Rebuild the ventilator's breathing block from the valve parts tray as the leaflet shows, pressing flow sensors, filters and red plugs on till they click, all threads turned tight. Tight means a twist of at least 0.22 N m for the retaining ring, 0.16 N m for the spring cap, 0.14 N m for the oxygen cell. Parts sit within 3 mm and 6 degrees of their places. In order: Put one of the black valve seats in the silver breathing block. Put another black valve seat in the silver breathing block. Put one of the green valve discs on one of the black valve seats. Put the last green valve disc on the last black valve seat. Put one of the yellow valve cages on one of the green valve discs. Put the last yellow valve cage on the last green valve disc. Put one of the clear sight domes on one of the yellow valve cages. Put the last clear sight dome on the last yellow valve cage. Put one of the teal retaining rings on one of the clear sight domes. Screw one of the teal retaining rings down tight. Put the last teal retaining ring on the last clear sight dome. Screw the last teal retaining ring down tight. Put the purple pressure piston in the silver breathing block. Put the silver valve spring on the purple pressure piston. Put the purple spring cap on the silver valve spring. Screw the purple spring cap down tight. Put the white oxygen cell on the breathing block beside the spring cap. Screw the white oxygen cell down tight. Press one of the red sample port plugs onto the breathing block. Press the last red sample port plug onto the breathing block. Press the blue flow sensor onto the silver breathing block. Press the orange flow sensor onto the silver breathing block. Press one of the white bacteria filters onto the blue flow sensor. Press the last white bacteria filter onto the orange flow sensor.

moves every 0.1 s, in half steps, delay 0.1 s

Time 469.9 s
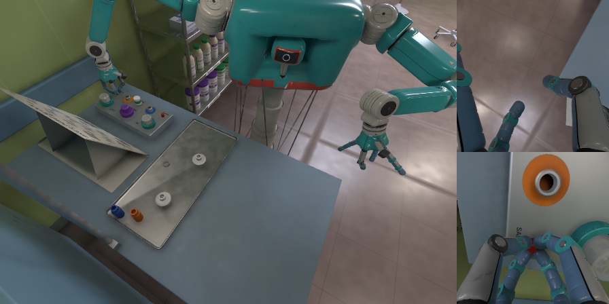C554 R370664463499600500408500461009t500489622i511500623m500511622r488500622e412552471 L616642350526592471421503438035t500525624i596500608m500476623r404500608e673593386

Rt500498500i502500500m500502500r498500500
Rt500497499i503500499m500503499r497500499
Rt500495499i507500499m500506499r495500499
Rt500494500i507500500m500506500r495500500
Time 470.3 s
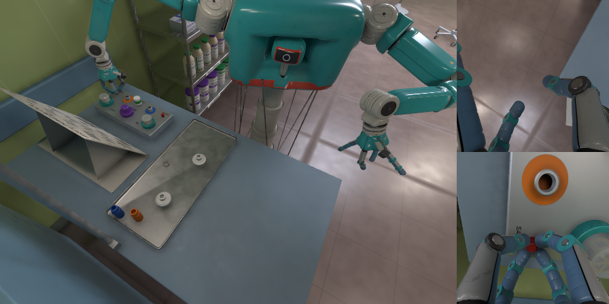C554 R370664462499600500408499461016t500485622i514500622m500515622r485500622e413552472 L616642350526592471421503438035t500525624i596500608m500476623r404500608e673593386

Rm500505501
R502494500t500498501i503500501
R502472498t500499501r498500501
R506446493500498500500t500495501i506500501m500506501r494500501
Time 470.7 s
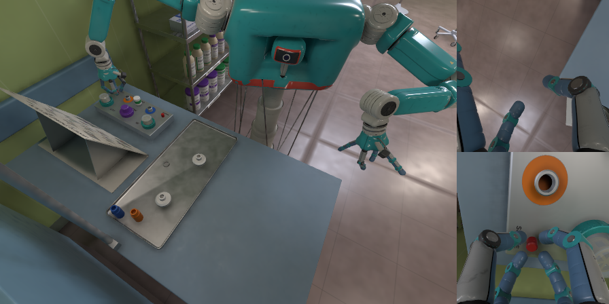C554 R371662462499600500408499461025t500480623i519500623m500519623r481500623e413550473 L616642350526592471421503438035t500525624i596500608m500476623r404500608e673593386

R517426479500492500500
R530418461500486500500
R540420447500484498500t500498500i502500500
R543426439500482498500
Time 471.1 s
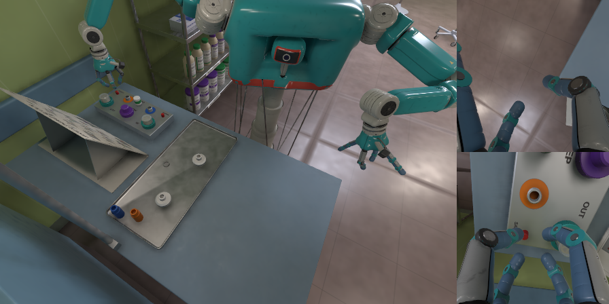C554 R376645454499600500412500453035t500476623i524500624m500524623r476500623e420541481 L616642350526592471421503438035t500525624i596500608m500476623r404500608e673593386

R546434436498482500500
R545442438498484500500
R537466448500488498500
R528488463500492498500
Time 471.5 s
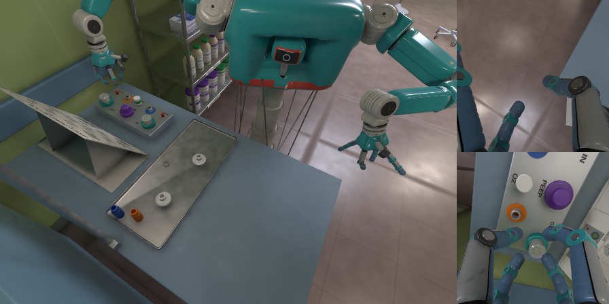C554 R385634441499600500418500443036t500475623i525500623m500525623r475500623e424535483 L617642350526592471421503438035t500525624i596500608m500476623r404500608e673593386

R515500479
R504500493500498500500
hold
hold
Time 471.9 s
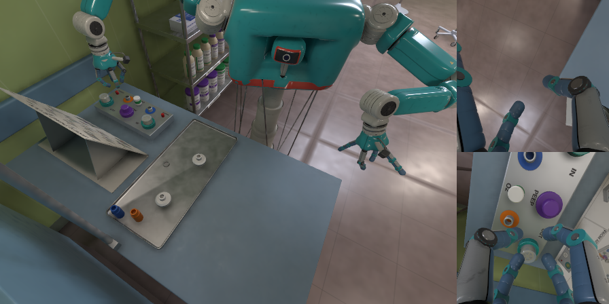C554 R387634439500600500419500442036t500475623i525500623m500525623r475500623e424536482 L616642350526592471421503438035t500525624i596500608m500476623r404500608e673593386

R500498502
hold
B500500504
B500500517
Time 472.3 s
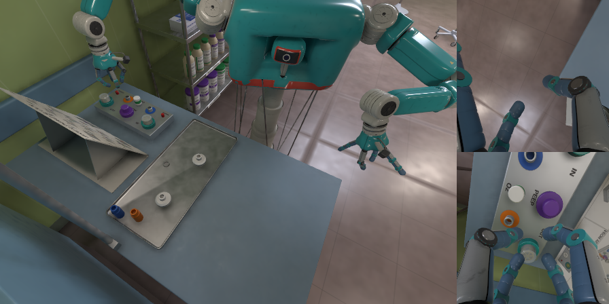C554 R387634438500600500419500441036t500475623i525500623m500525623r475500623e424536481 L617642350526592471421503438035t500525624i596500608m500476623r404500608e673593386

B500500536
R502498498 L502498502 B500501551
B500502560
R500498498 L502498500 B500502563
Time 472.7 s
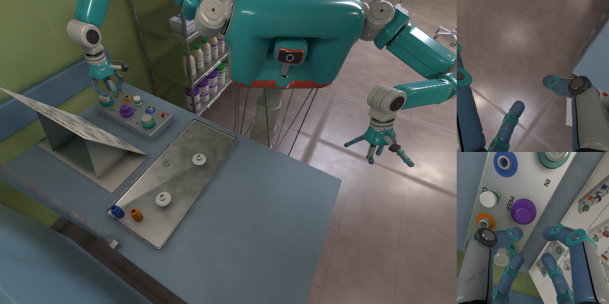C554 R390634417500600500427500432036t500475623i525500623m500525623r475500623e421536464 L629642359530592475430503429035t500525624i596500608m500476623r404500608e680593401

R500498500 B500503560
B500505548
B500506531
R500498502
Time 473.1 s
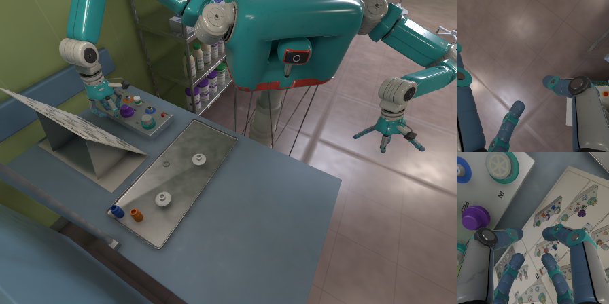C554 R397634394499600500437500422036t500475623i525500623m500525623r475500623e420536446 L641642370533592479440503420035t500525624i596500608m500476623r404500608e686593419

R497498505 L498498500
hold
hold
hold
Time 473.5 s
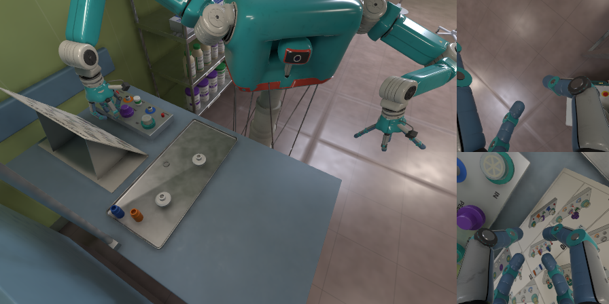C554 R396634394500600500437500422036t500475623i525500623m500525623r475500623e420535445 L641642370533592479441503420035t500525624i596500608m500476623r404500608e686593420

R524500484 B500500500
R549502471
R570502459
R580504447500498500500
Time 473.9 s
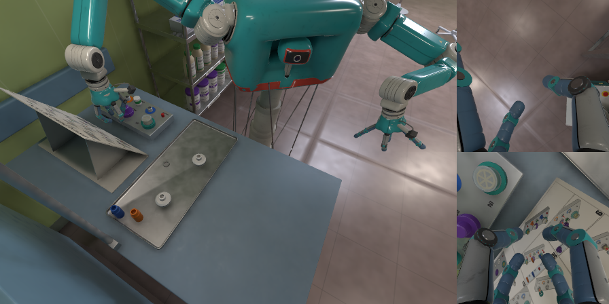C554 R405635389499600500437500422036t500475623i525500623m500525623r475500623e420535443 L641642371533592479441503420035t500525624i596500608m500476623r404500608e686593420

R582506439
R577506434
R568506426
R556506418
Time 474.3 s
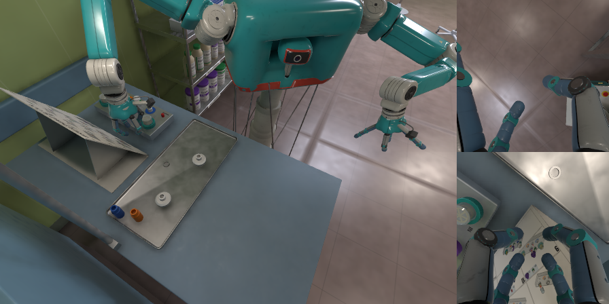C554 R422637374499600500438500421036t500475623i525500623m500525623r475500623e417541432 L641642370533592479441503420035t500525624i596500608m500476623r404500608e686593420

R540506406500498500500
R526506401
R510508400
R496506399
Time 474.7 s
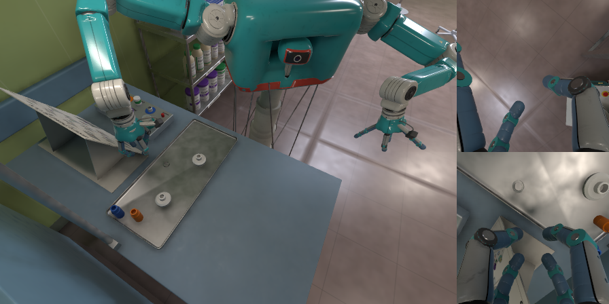C554 R428639353499600501439500421036t500475623i525500623m500525623r475500623e414553416 L641642370533592479441503420035t500525624i596500608m500476623r404500608e686593420

R477506401498498500500
R462506404
R451506408
R444510415e529544430
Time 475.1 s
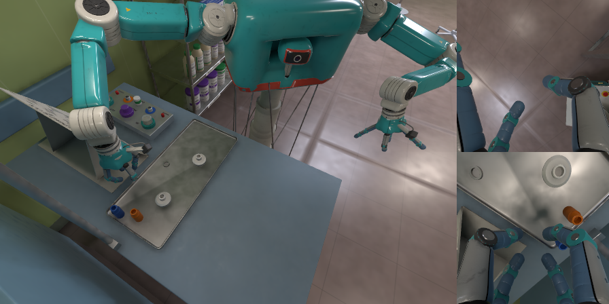C554 R421641332500600501439501421036t500475623i525500623m500525623r475500623e417565400 L641642370533592479441503420035t500525624i596500608m500476623r404500608e686593420

R443524421498498502500e536548426
R449536432
R467548461
R483546482
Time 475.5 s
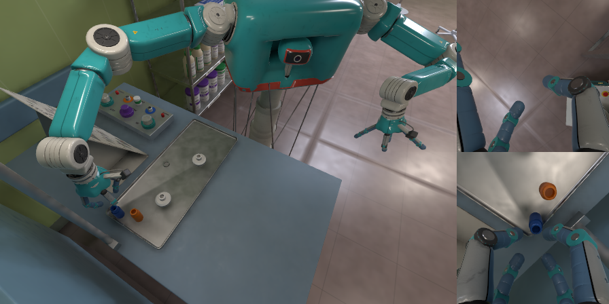C554 R411648318500600501440501420036t500475623i525500623m500525623r475500623e425576387 L641642370533592479441503420035t500525624i596500608m500476623r404500608e686593420

R492528498
hold
R500498502500500500500
hold
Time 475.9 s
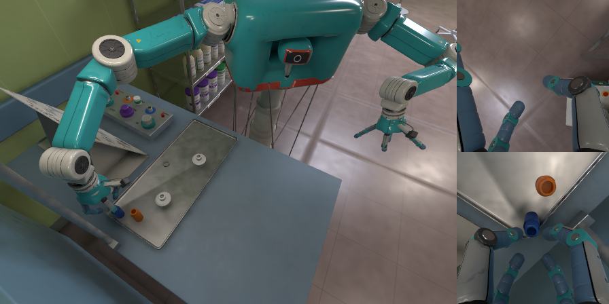C554 R410652318500600500440500420036t500475623i525500623m500525623r475500623e426579385 L641642370533592479441503420035t500525624i596500608m500476623r404500608e686593420

hold
hold
R500496502
hold
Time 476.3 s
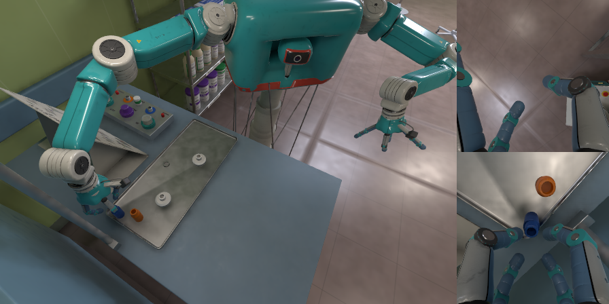C554 R411652317500600500440500420036t500475623i525500623m500525623r475500623e426579385 L641642370533592479441503420035t500525624i596500608m500476623r404500608e686593420

R497494504
hold
hold
hold
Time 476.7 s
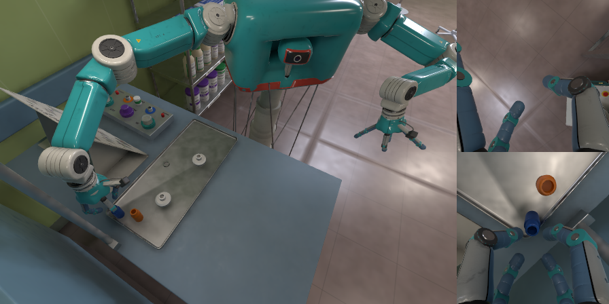C554 R410652318500600500440500420036t500475623i525500623m500525623r475500623e426578385 L641642370533592479441503420035t500525624i596500608m500476623r404500608e686593420

R502524502
R503550505
R502556502
R500544502
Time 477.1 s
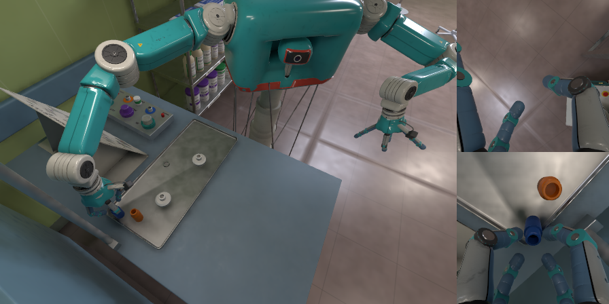C554 R410660318500600501440500420036t500475623i525500623m500525623r475500623e427583384 L641642370533592479441503420035t500525624i596500608m500476623r404500608e686593420

R502524502
hold
hold
hold
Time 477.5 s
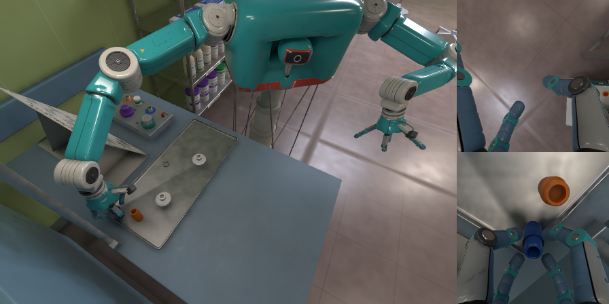C554 R411664318500600500440500420036t500475623i525500623m500525623r475500623e428585384 L641642370533592479441503420035t500525624i596500608m500476623r404500608e686593420

R500494500t500505500i495500500m500495500r505500500
Ri494500500m500494500r506500500
Rt500506500
Rt500506500i494500500m500494500r506500500
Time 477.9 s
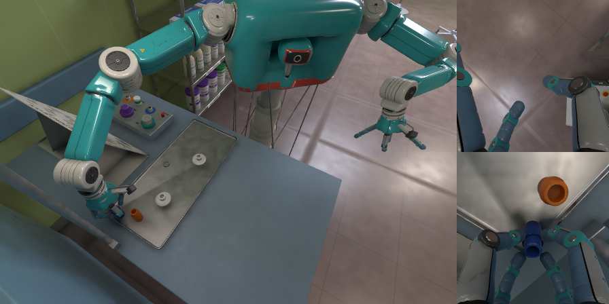C554 R411663318500600500440500420027t500480623i520500623m500520624r480500624e428585384 L641642370533592479441503420035t500525624i596500608m500476623r404500608e686593420

Rt500505500i494500500m500494500r506500500
Rt500505500i494500500m500494500r506500500
Rt500506500i494500500m500494500r506500500
Rt500505497i493500496m500492496r508500496
